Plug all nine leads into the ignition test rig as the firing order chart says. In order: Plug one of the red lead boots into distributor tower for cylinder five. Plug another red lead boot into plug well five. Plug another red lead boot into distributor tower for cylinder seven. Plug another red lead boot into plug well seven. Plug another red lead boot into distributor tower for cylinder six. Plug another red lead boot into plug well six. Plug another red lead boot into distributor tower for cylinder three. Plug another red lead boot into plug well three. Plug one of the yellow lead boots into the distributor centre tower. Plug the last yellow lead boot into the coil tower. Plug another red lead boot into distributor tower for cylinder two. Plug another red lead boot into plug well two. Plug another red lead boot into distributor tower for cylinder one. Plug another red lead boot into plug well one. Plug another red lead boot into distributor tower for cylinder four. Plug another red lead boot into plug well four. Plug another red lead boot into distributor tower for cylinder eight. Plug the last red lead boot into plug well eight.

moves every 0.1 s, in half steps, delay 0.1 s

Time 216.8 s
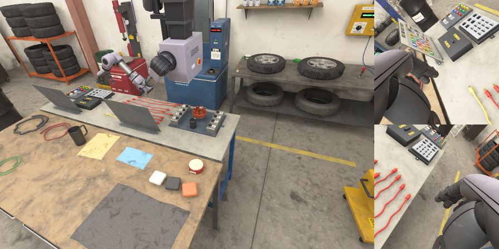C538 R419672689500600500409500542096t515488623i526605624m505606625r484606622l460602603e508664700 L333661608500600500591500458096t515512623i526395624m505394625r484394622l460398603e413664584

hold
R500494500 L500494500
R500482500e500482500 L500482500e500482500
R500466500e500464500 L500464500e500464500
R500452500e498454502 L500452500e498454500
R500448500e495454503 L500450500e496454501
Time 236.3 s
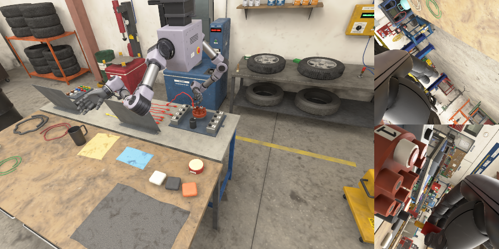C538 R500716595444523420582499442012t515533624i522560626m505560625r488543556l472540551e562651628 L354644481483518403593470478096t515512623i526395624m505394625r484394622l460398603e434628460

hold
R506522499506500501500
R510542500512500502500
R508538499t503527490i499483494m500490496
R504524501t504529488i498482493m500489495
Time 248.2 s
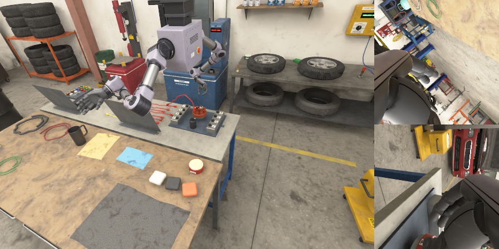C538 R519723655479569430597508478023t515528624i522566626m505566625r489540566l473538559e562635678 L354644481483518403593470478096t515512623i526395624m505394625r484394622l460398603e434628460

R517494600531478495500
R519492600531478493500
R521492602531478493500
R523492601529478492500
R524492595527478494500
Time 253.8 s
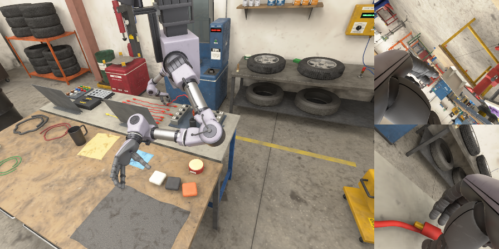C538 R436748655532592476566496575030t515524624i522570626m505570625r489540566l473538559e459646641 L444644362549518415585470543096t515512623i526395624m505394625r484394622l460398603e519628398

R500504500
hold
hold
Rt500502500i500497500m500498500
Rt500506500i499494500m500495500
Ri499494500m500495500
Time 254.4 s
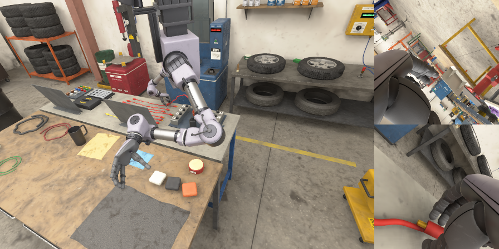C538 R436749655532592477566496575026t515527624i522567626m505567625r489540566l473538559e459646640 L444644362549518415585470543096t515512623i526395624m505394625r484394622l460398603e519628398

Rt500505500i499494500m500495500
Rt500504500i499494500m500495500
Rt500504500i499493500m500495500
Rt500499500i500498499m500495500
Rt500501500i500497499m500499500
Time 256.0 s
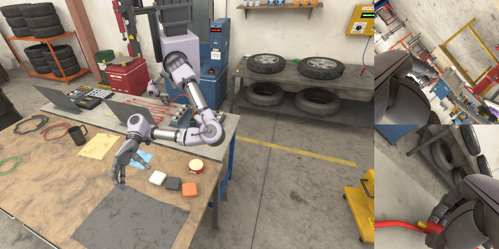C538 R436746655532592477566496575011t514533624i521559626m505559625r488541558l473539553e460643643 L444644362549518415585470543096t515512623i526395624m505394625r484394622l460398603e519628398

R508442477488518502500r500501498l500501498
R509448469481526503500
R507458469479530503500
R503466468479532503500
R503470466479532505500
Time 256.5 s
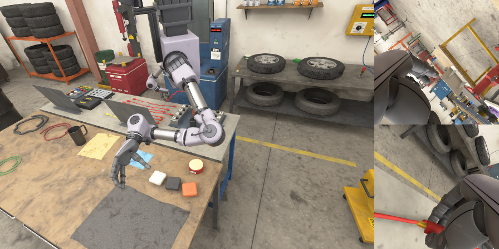C538 R437733648523589461579506561011t514534624i521559626m505559625r488542556l472540551e461629652 L444644362549518415585470543096t515512623i526395624m505394625r484394622l460398603e519628398

R501472466479532505500
R501474468479534505500
R499476465479534505500
R499478465479534505500
R497480465479532503500
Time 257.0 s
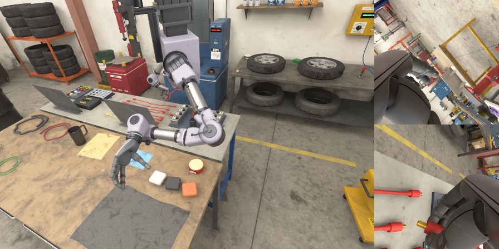C538 R437726638505581442593518533011t514534624i521559626m505559625r488542556l472540551e461619656 L444644362549518415585470543096t515512623i526395624m505394625r484394622l460398603e519628398

R497482469481530503500
R498486475485526504500
R500490484490520502500
R500494490493510503500
Rt506531486r500501500l500501500
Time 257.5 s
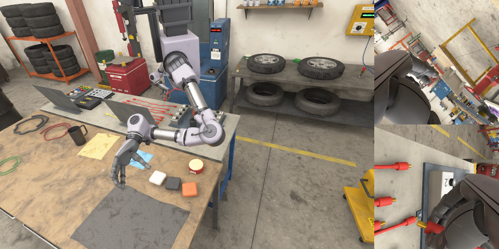C538 R436722631489573433597523509011t514534624i521559626m505559625r488542556l472540551e463615658 L444644362549518415585470543096t515512623i526395624m505394625r484394622l460398603e519628398

hold
hold
hold
B498500500
B493502500
B485505500
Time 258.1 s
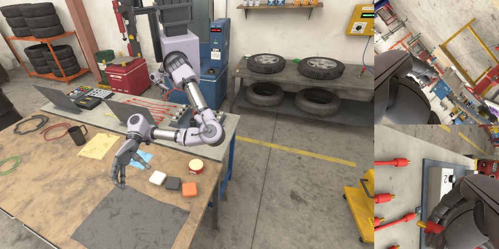C538 R436722631488573432597524509011t514533624i521559626m505559625r488543556l472541551e464615658 L445644362549518415585470543096t515512623i526395624m505394625r484394622l460398603e520628398

B477507500
B469509500
B461512500
B455514500
B448516500
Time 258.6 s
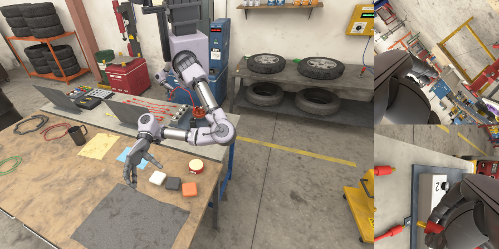C538 R452722631489573432597524509011t515533624i521559626m505559625r488543556l472541551e481615657 L460644362549518415585470543096t515512623i526395624m505394625r484394622l460398603e538628397

B443518500
B439519500
B434520500
B431521500
B430522499
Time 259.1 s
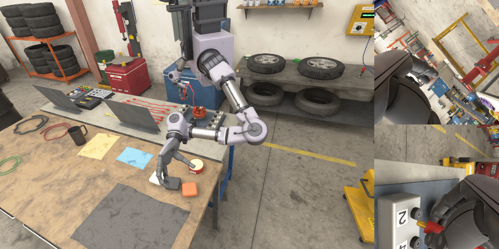C538 R484722629489573432597524509011t515533624i522559626m505559625r488543556l472541551e515615656 L493644361549518415585470543096t515512623i526395624m505394625r484394622l460398603e572628396

B430522499
B430521500
B429521500
B432521500
B436520500
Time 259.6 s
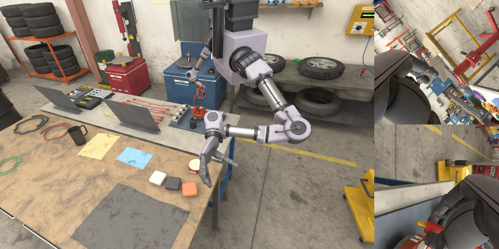C538 R524722628488573432597524509011t515533624i522559626m505559625r488543556l472541551e554615655 L532644359549518415585470542096t515512623i526395624m505394625r484394622l460398603e610628394

R498500500 B439519500
B445517500
B451515500
B456513500
B462512500
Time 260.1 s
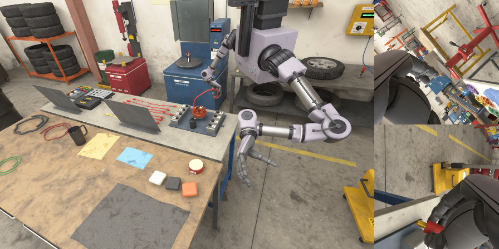C538 R554722627488573432597524509011t515533624i522559626m505559625r488543556l472541551e583615653 L562644358549518415585470542096t515512623i526395624m505394625r484394622l460398603e639628393

B470510500
B478507500
B485504500
hold
hold
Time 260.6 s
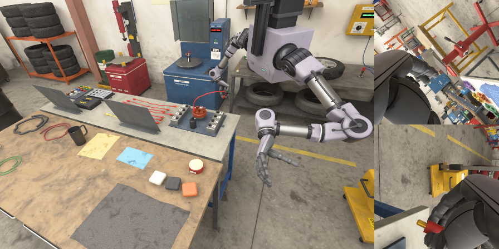C538 R568722627488573432597524509011t515533624i522559626m505559625r488543556l472541551e595615653 L576644358549518415585470542096t515512623i526395624m505394625r484394622l460398603e651628393

hold
B499500500
hold
R501502492498504502500
R497504477493510503500
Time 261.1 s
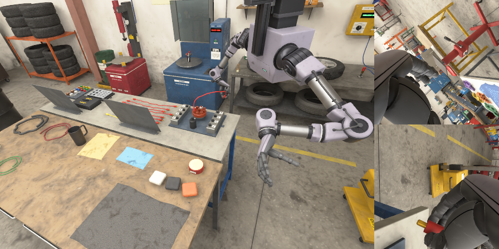C538 R568722627488573432597524509011t515533624i522559626m505559625r488543556l472541551e595615653 L576644358549518415585470542096t515512623i526395624m505394625r484394622l460398603e651628393

R494508459489518504500
R492510444485526506500
R492510434481530507500
R492510434480532509500
R492510432480534509500
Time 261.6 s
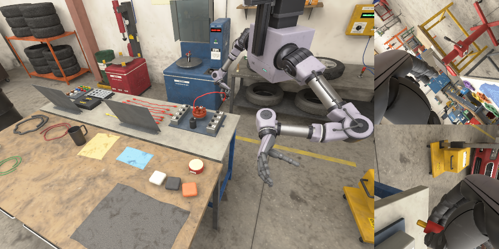C538 R565724613470563428595528486011t515533624i522559626m505559625r488543556l472541551e604623649 L576644358549518415585470542096t515512623i526395624m505394625r484394622l460398603e651628393

R494506434481534507500
R494504436481534507500
R495500443483534507500
R496500447483534507500
R495500451483534507500
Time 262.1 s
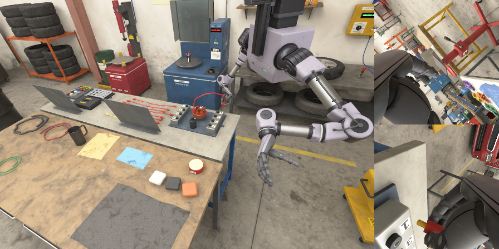C538 R562724597445548432583529453011t515533624i522559626m505559625r488543556l472541551e618630642 L576644358549518415585470542096t515512623i526395624m505394625r484394622l460398603e651628393

R495500453483534505500
R495500455483534505500
R494502459483534505500
R494504459483536505500
R494504459483536504500
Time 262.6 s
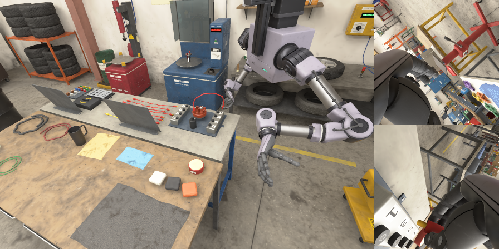C538 R560724586423535446563524426011t515533624i522559626m505559625r488543556l472541551e631638630 L576644358549518415585470542096t515512623i526395624m505394625r484394622l460398603e651628393

R494502459485536504500
R492500460485534504500
R492500460484536502500
R490500460484536502500
R490498460486536502500t504530487i498480492m500487494
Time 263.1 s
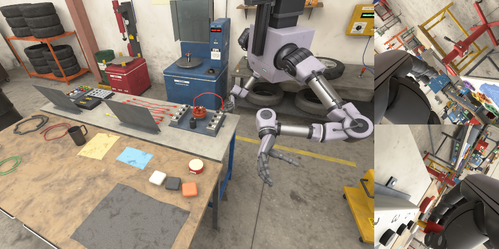C538 R557724576409527470534512407011t515533624i522559626m505559625r488543556l472541551e642644613 L576644358549518415585470542096t515512623i526395624m505394625r484394622l460398603e651628393

R488496460486536502500
R486496459486536502500
R480496460484536500500
R474496462484536500500
R460498468486530500500
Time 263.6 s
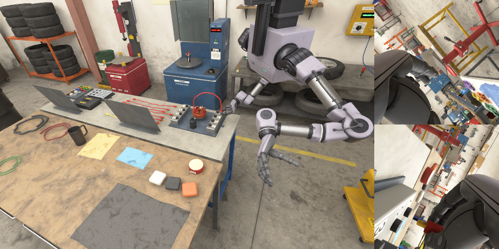C538 R553723567403524498502499400011t515533624i522559626m505559625r488543556l472541551e649649592 L576644358549518415585470542096t515512623i526395624m505394625r484394622l460398603e651628393

R438506480492520499500
R428512495496510499500
R435516502
R459514502
R482508501
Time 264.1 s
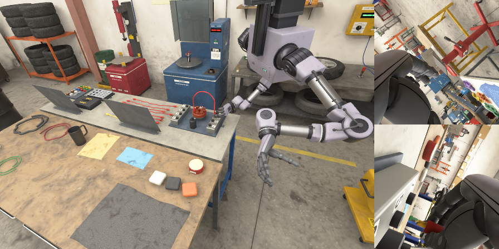C538 R538726564403524509489493401011t515533624i522559626m505559625r488543556l472541551e642657587 L576644358549518415585470542096t515512623i526395624m505394625r484394622l460398603e651628393

hold
R500500500
hold
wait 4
R502506500504500499500
R502514498507500495500
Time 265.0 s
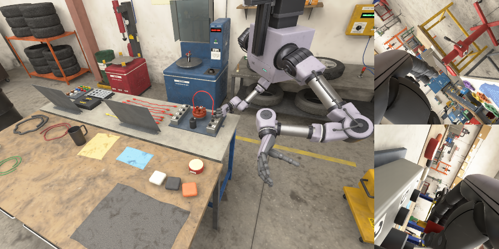C538 R536726565403524509489493401011t515533624i522559626m505559625r488543556l472541551e641657587 L576644358549518415585470542096t515512623i526395624m505394625r484394622l460398603e651628393

R502516498
R500514500
R498516500
R498516500
R500510500
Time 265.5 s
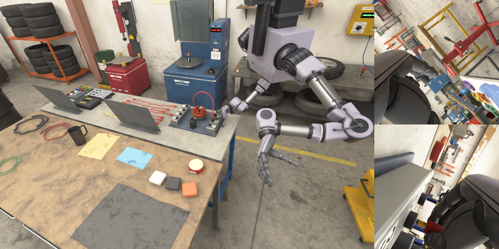C538 R537730564404526510489496401011t515533624i521559626m505559625r488543556l472541551e640659586 L576644358549518415585470542096t515512623i526395624m505394625r484394622l460398603e651628393

hold
hold
hold
hold
R502510502
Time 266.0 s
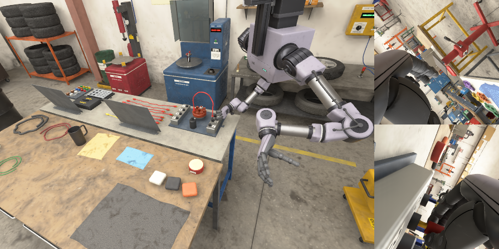C538 R537731564404526510489496401011t514533624i521559626m505559625r488543556l472541551e639659586 L576644358549518415585470542096t515512623i526395624m505394625r484394622l460398603e651628393

R501514504
R503518505
R503514505
R505516507
R507518509
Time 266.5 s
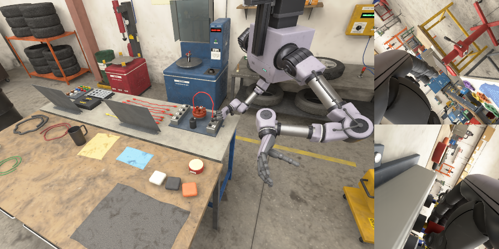C538 R537733565404525509489496401011t514534624i522559626m505559625r488543556l472541551e638660586 L576644358549518415585470542096t515512623i526395624m505394625r484394622l460398603e651628393

R507518509
R509520509
R507516509
R507514509
R504504503
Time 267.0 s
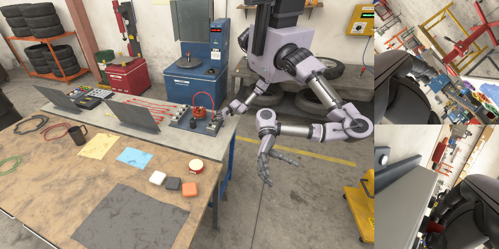C538 R537734565404525509489495401011t514534624i522560626m505560625r488543556l472541551e637660586 L576644358549518415585470542096t515512623i526395624m505394625r484394622l460398603e651628393

R498496498
R496496497
Rt504530486i498480492m500486492
hold
hold
Rt501516495i499490497m500493497
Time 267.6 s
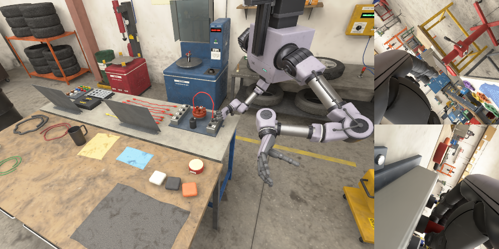C538 R537734565404527510489496401012t515533624i522560626m505560626r488543556l472541551e638660585 L576644358549518415585470542096t515512623i526395624m505394625r484394622l460398603e651628393

Rt500501500i500501500m500500501
Rt500499500
Rm500501500
Rt500500499i500501500m500501499
hold
Rt500496500i500505500m500505500
Rt500492500i501508499m500508500r500498505l500498504
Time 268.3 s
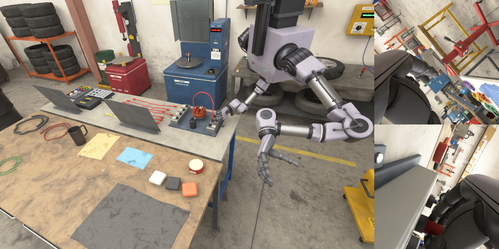C538 R536733565404526510489496401018t515530624i522563626m505562625r488543556l472541551e638660585 L576644358549518415585470542096t515512623i526395624m505394625r484394622l460398603e651628393

Rt500492500m500507500r500499505l500499504
Rt500497500r500499505l500499504
Rr500499505l500499504
Rr500499505l500499504
R510494500r500499504l500499503
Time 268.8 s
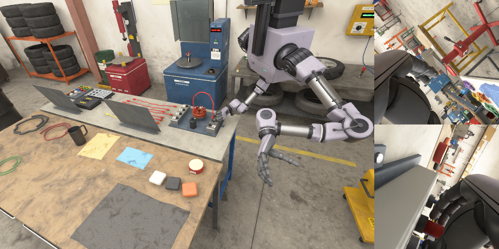C538 R536733565404526510489496401030t515524624i523570625m505569625r489541564l473538558e638660585 L576644358549518415585470542096t515512623i526395624m505394625r484394622l460398603e651628393

R528486500
R550482502498500498500
R572480505
R571480527491500493500
R553480563480500487500
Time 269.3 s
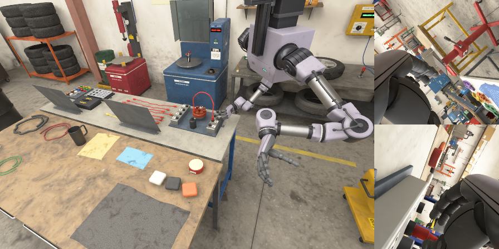C538 R550729567405530509489494401030t515524624i523570625m505569625r489540566l473538559e648652587 L576644358549518415585470543096t515512623i526395624m505394625r484394622l460398603e651628393

R527482591472498482500
R509484599471498477500
R497484599471500475500
R488484593473500478500
R480484592473500476500
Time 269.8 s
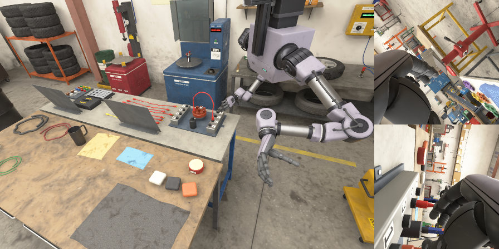C538 R553725591413549498487471405030t515524624i523570625m505569625r489540566l473538559e644643613 L576644358549518415585470542096t515512623i526395624m505394625r484394622l460398603e651628393

R476482591473500476500
R475480587476502474500
R476480579478502474500
R478484567481502479500
R480486554484500483500
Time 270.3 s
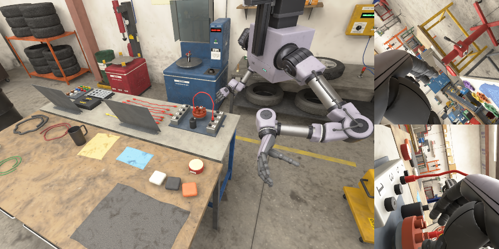C538 R548721612426565485478455413030t515524624i523570625m505569625r489540566l473538559e631634633 L576644358549518415585470542096t515512623i526395624m505394625r484394622l460398603e651628393

R487490534490500488500
R494496515
hold
hold
hold
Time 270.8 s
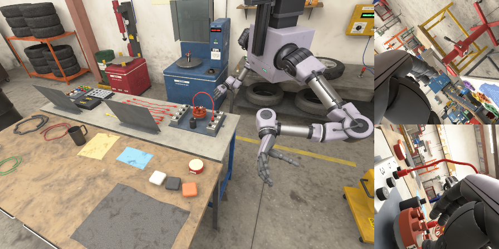C538 R546720616429568482476452415030t515524624i523570625m505569625r489540566l473538559e627632637 L576644358549518415585470542096t515512623i526395624m505394625r484394622l460398603e651628393

B501500500
B505498503
B513493508
B523487515
B533482521
B542478526
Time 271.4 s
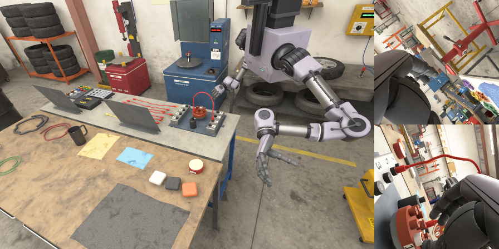C538 R536720616430568480479452415030t515524624i523570625m505569625r489540566l473538559e613632639 L574644358551518416584470545096t515512623i526395624m505394625r484394622l460398603e646628396

B549475531
B555472535
B559470537
B562469539
B561469539
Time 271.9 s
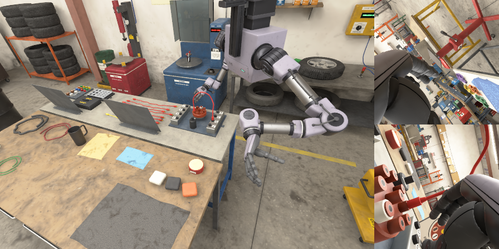C538 R494720611433568471489452413030t515524624i523570625m505569625r489540566l473538559e566632644 L563644360561518423578470555096t515512623i526395624m505394625r484394622l460398603e629628407

B561470538
B558471536
B554473534
B548475531
B541478527
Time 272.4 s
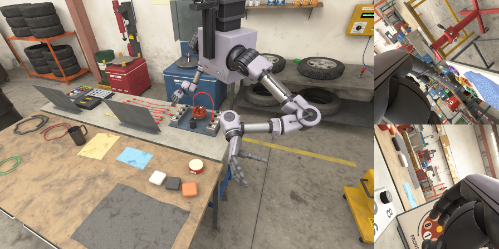C538 R449720600437568463501452412030t515524624i523570625m505569625r489540566l473538559e518632642 L551644360571518432570470565096t515512623i526395624m505394625r484394622l460398603e611628415

B534482522
B524487515
B515492509
hold
hold
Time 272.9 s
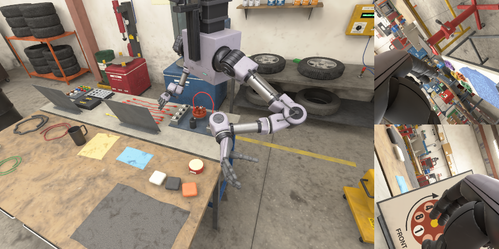C538 R429720593439568459506453412030t515524624i523570625m505569625r489540566l473538559e499632640 L545644360575518436566470569096t515512623i526395624m505394625r484394622l460398603e604628418

hold
hold
hold
hold
R495508507502502490500
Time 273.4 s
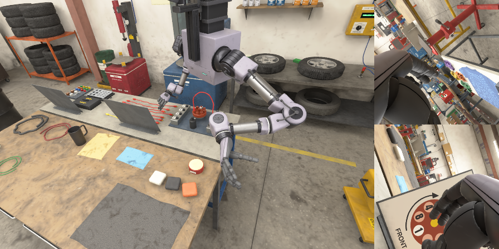C538 R430720593439568459506453412030t515524624i523570625m505569625r489540566l473538559e500632640 L546644360575518436566470569096t515512623i526395624m505394625r484394622l460398603e604628418

R488518514503502480500
R481526519506504473500
R476530523509506467500
R476532525510506463500
R476530527510506463500
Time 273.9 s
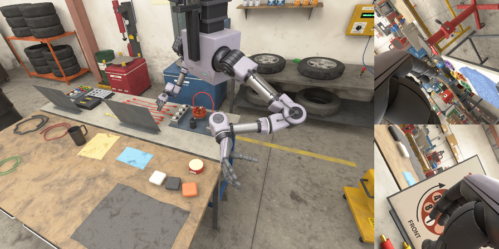C538 R427726597454582464493457410030t515524624i523570625m505569625r489540566l473538559e493633640 L546644360575518436566470569096t515512623i526395624m505394625r484394622l460398603e604628418

R478528527510508463500
R478524525510510463500
R480522523512510463500
R480520525514510464500
R482518526512510463500
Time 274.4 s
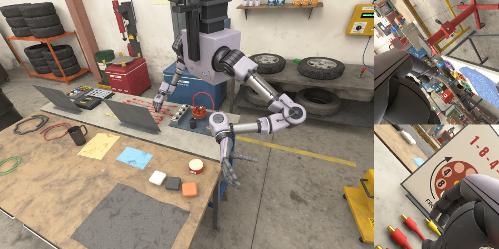C538 R422733604482595475474470408030t515524624i523570625m505569625r489540566l473538559e485635639 L546644360575518436566470569096t515512623i526395624m505394625r484394622l460398603e604628418

R482516524512510463500
R485514520513510466500
R487510518513510470500
R492508515510508475500
R494506511507506483500
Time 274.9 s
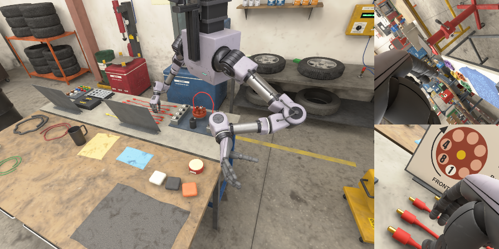C538 R419737611510598485460490409030t515524624i523570625m505569625r489540566l473538559e476637637 L546644360575518436566470569096t515512623i526395624m505394625r484394622l460398603e604628418

hold
hold
hold
hold
R514510490500500498500
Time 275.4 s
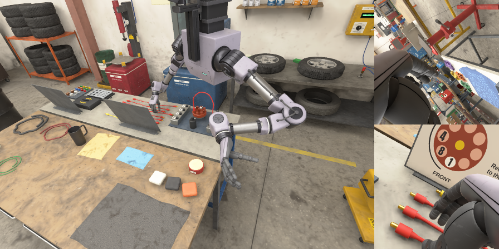C538 R419738612515598487457494410030t515524624i523570625m505569625r489540566l473538559e475637636 L546644360575518436566470569096t515512623i526395624m505394625r484394622l460398603e604628418

R529522480500502498500
R538534474
R536540475
R521542485
R507540495
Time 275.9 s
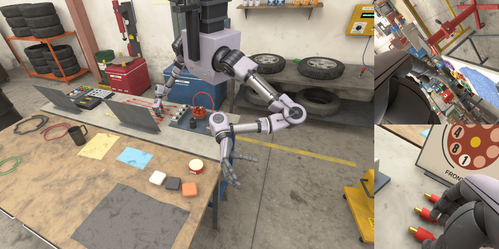C538 R427746606515598487457495410030t515524624i523570625m505569625r489540566l473538559e480644632 L546644360575518436566470569096t515512623i526395624m505394625r484394622l460398603e604628418

R500532500
R500524500
R500512500
hold
hold
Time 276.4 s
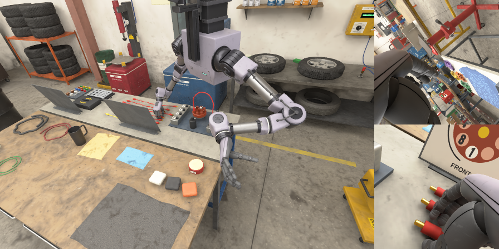C538 R426751606515598487457494410030t515524624i522570625m505569625r489540566l473538559e479649628 L546644360575518436566470569096t515512623i526395624m505394625r484394622l460398603e604628418

Rm500501501
hold
Rt500501500i500497500m500498500
R504504501t500504501i500495500m500495500
Ri499495500m500495500
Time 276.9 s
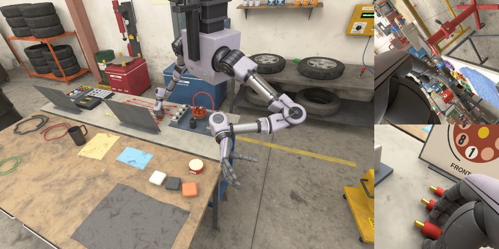C538 R426751606515598486457494410027t515525624i522567625m505567625r489540566l473538559e479649628 L546644360575518436566470569096t515512623i526395624m505394625r484394622l460398603e604628418

Rt500504500i499495500m500495500
Rt500505500i499495500m500495500
Rt500505500i499494500m500495500
Rt500505500i499494500m500495500
Rt500507500i500498500m500500501
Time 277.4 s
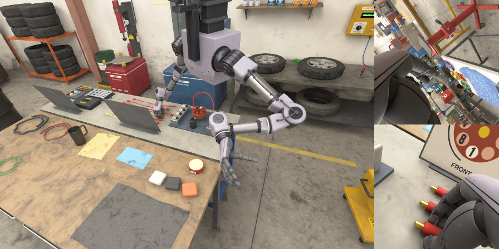C538 R426751606515598487457495410016t515529625i522559626m505560625r489540566l473538559e479648628 L546644360575518436566470569096t515512623i526395624m505394625r484394622l460398603e604628418

Rt501511497i500495498m500497498r500500499
Rt502523492i499490496m500491496r500500497l500500498
Rt503532486i499483493m500485493
Rt503532486i499483493m500485493r500500497l500500497
Rt504531486r500500497
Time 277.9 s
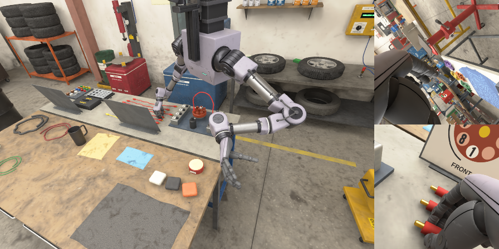C538 R427751606515598487457495410012t515533624i521559626m505559625r489540563l473538557e479648628 L546644360575518436566470569096t515512623i526395624m505394625r484394622l460398603e604628418

Rr500500497l500500498
Ri499483493r500500497l500500498
hold
Rr500501497l500501498
R500496500
R498478502
